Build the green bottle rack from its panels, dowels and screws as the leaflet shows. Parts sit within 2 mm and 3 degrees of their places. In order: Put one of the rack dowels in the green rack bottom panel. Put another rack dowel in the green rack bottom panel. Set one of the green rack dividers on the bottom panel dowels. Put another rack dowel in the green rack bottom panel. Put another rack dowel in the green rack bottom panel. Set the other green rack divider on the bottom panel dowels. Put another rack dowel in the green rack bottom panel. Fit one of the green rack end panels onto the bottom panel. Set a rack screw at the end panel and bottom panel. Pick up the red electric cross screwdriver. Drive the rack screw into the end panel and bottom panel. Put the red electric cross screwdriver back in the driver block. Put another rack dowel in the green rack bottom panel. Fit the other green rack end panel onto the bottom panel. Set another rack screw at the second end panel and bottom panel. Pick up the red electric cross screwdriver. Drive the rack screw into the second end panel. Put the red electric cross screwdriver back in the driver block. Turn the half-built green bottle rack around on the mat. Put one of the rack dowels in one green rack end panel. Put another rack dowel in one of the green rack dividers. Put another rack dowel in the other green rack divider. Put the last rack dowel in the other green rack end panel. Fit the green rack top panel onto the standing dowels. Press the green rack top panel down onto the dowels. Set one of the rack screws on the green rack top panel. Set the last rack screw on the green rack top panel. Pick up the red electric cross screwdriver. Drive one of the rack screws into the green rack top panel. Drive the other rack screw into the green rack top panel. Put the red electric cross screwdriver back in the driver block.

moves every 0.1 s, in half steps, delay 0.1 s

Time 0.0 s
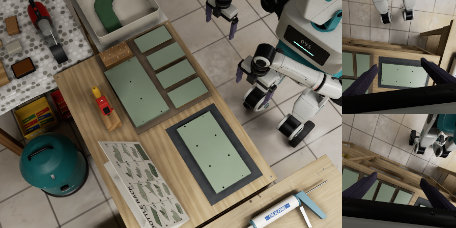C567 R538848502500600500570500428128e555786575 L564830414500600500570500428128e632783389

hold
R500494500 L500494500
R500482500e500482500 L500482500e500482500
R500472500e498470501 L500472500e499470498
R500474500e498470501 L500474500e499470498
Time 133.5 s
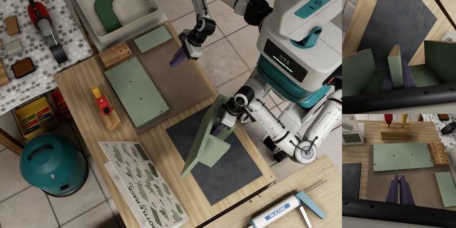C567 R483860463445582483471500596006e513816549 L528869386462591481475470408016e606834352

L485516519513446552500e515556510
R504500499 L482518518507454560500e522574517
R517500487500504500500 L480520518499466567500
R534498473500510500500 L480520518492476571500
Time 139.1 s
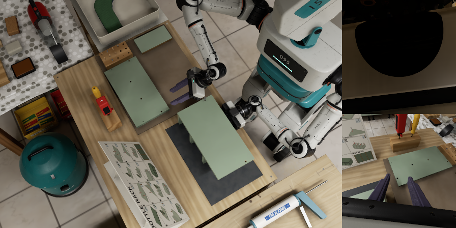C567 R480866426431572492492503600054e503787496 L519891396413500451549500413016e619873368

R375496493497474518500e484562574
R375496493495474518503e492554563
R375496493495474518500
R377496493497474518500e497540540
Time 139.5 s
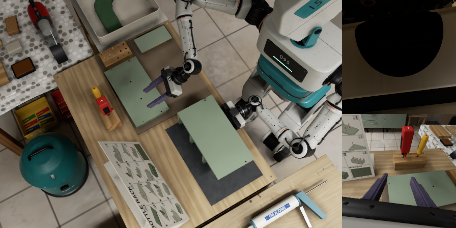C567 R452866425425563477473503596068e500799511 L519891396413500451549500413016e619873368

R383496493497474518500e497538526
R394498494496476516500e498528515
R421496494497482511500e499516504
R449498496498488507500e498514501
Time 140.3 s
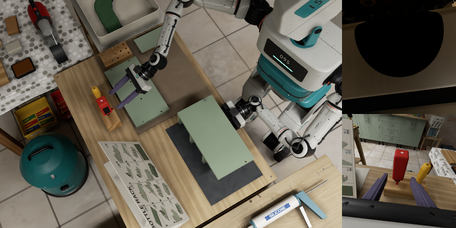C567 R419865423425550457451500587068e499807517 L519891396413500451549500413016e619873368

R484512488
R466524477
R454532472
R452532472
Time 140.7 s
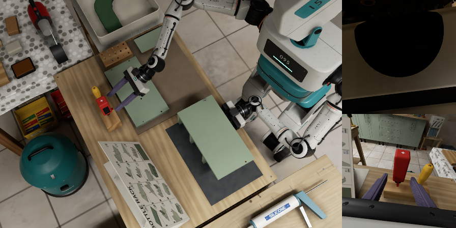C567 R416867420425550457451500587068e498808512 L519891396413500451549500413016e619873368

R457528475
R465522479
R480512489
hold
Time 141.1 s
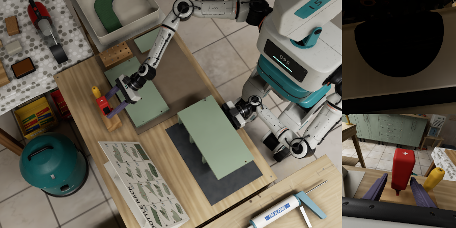C567 R406874414425550457451500587068e497813501 L519891396413500451549500413016e619873368

hold
R500500500498500501460
R500500500498500501460
R500500500500500500460
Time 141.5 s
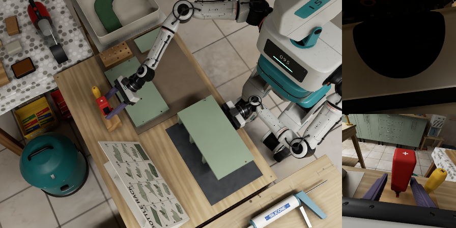C567 R405874414425550457451500587068e497813500 L519891396413500451549500413016e619873368

hold
hold
R500498500500500500460
R502500499500500500490
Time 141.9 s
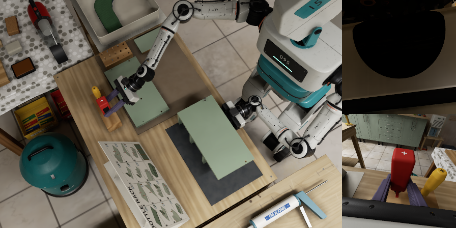C567 R405874414425550457451500587042e497813500 L519891396413500451549500413016e619873368

R502500499500500500490
R502500499500500500490
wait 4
R502480499
R502456499
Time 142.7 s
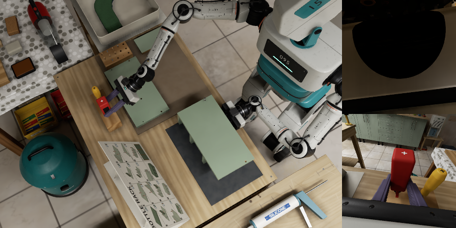C567 R405874414424550457451500587042e497813500 L519891396413500451549500413016e619873368

R500428500
R501416502e505464517
R503410503e504470520
R507410504e506466519
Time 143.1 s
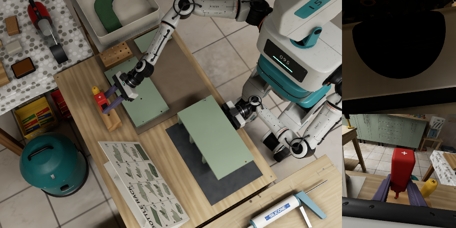C567 R405862414425550457451500587042e497807502 L519891396413500451549500413016e619873368

R519420509e507464525
R527434515
R520462511
R506486505
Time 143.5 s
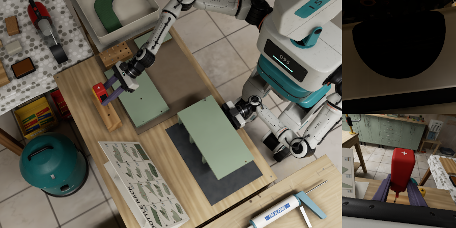C567 R409845416425550457451500587042e499800508 L519891396413500451549500413016e619873369

hold
hold
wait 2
R502496499
hold
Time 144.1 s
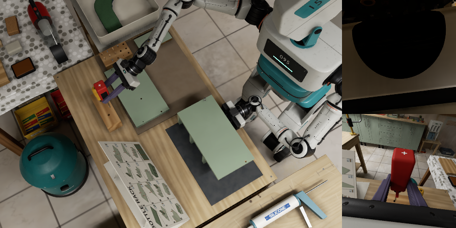C567 R410843417425550457451500587042e499799509 L519891396413500451549500413016e619873368

hold
R523496501500506500500
R551494504500512500500
R581490507498518501500
R605492509498524501500
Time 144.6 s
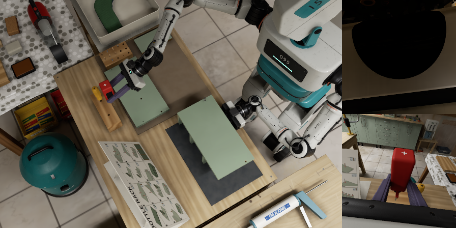C567 R417843417422550462456500590042e500798511 L519891396413500451549500413016e619873368

R622492510500530500500e506474486
R628492510501532498500e506468465
R629492512501530498500e507468452
R631492511499530498500e508468437
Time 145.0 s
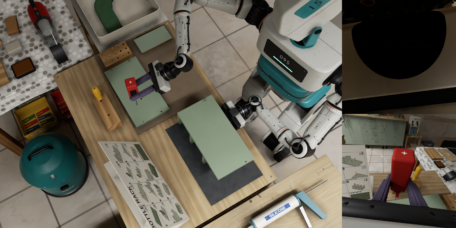C567 R444841419416550479476501597042e501794509 L519891396413500451549500413016e619873368

R631492511500532500500e512468421
R631494511502532499500e517472409
R633494511501532498500e532458403
R635494512501530498500e557432397
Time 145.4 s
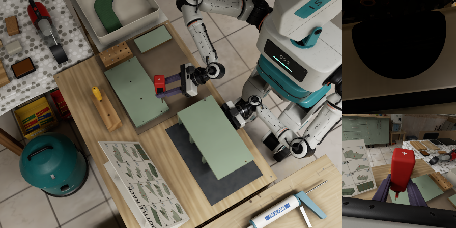C567 R472840422414550499499501600042e503787493 L519891396413500451549500413016e619873368

R635492512500530500500e582416396
R633492513500532500500e600418401
R627492512501532498500e614424414
R619494513501528498500e621434431
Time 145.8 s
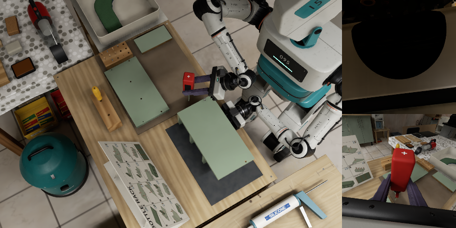C567 R501838424415550518521502598042e520771472 L519891396413500451549500413016e619873368

R591496511502522499500e600454451
R561498507500516500500e571474471
R530500504499508498500e536486487
R511498503e512496497
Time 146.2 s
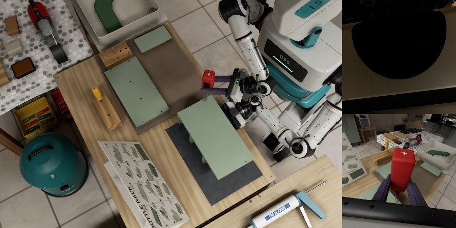C567 R518837426419551529535502594042e541761460 L519891396413500451549500413016e619873368

R502498501e502500499
Re502500499
hold
hold
R494504508
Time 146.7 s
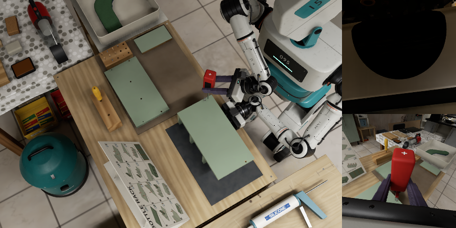C567 R518837426419551530535502594042e542760460 L519891396413500451549500413016e619873368

R489508514
R488512514
R489514512500502500500
R493512506
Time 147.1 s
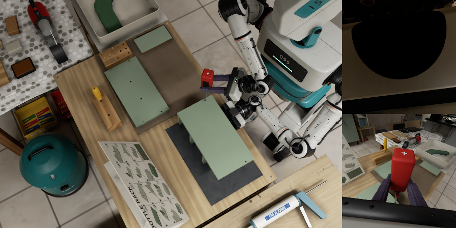C567 R516839429419551530535501593042e541760461 L519891396413500451549500413016e619873368

R499510502
R502508501
R502506501
R500508500
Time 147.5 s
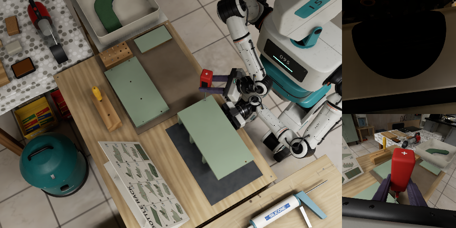C567 R516841429419551530536502593042e540762460 L519891396413500451549500413016e619873368

R500510500499500498500
R498516501499500496500
R498518501499500496500
R499524502498500494500
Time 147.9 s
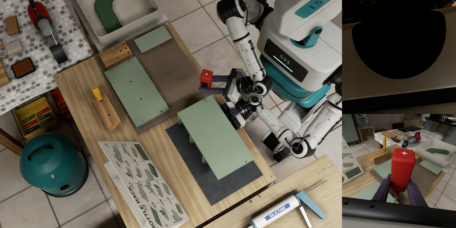C567 R515842429420551530536502593042e539762460 L519891396413500451549500413016e619873369

R499528502
R498528501
hold
R498528501
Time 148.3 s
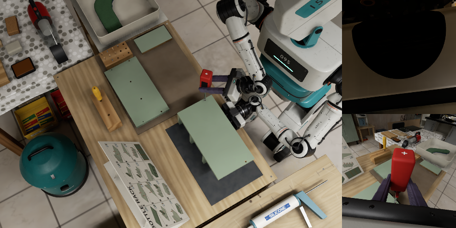C567 R515842429420551530536502593042e539762460 L519891396413500451549500413016e619873369

hold
hold
hold
R498526501498500494500
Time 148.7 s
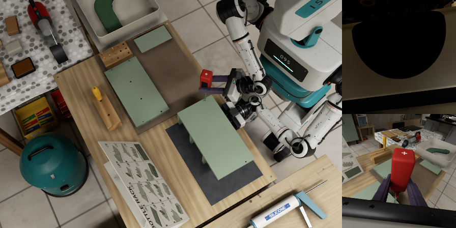C567 R516843429420552530536502593042e538762460 L519891396413500451549500413016e619873369

R498526501
R498528501
R498528499
R498528499
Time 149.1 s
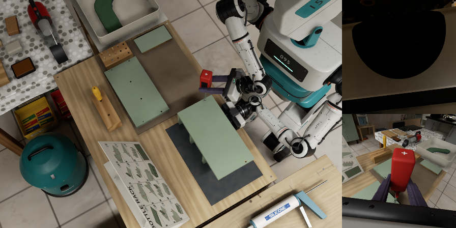C567 R515843429420552530536502593042e538762460 L519891396413500451549500413016e619873368

R498528501
R498530501
hold
hold
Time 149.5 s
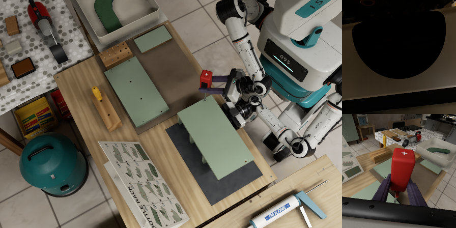C567 R515843429420552530535502594042e538763460 L519891396413500451549500413016e619873369

hold
hold
hold
hold
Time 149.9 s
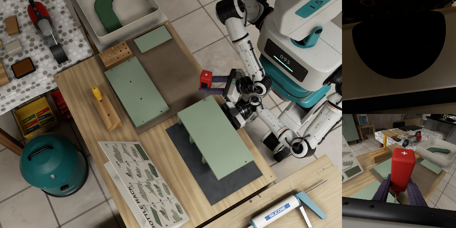C567 R515844429420552529535502594042e538763460 L519891396413500451549500413016e619873368

hold
hold
R498524501
R498524501
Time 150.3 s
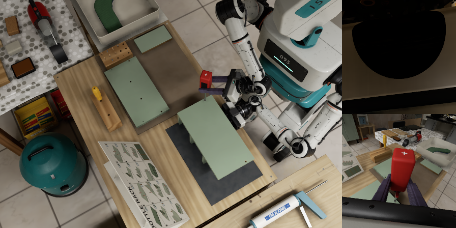C567 R515844429420552529535501594042e538763460 L519891396413500451549500413016e619873368

R498524501
R498526501
R498526501
R498528501
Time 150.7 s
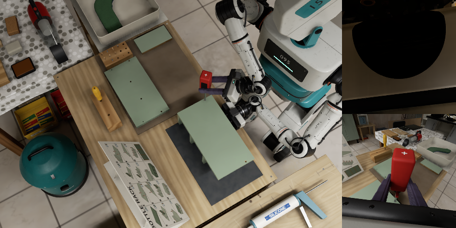C567 R515845429420552529535502594042e538763460 L519891396413500451549500413016e619873368

hold
R498530501
hold
R498530501
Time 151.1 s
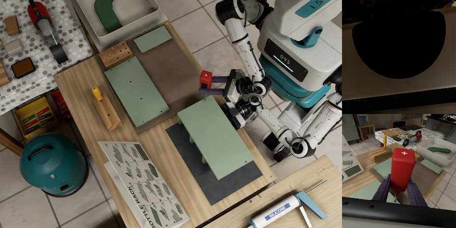C567 R515845429420552529535502594042e538763460 L519891396413500451549500413016e619873368

R498530501498502494500
hold
hold
hold
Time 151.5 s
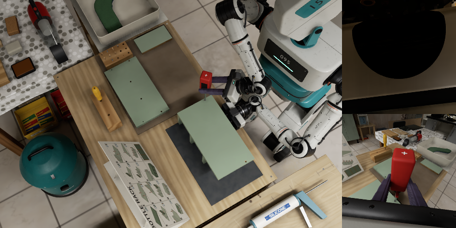C567 R515845429420552529535501594042e538763459 L519891396413500451549500413016e619873368

hold
hold
hold
R498526501
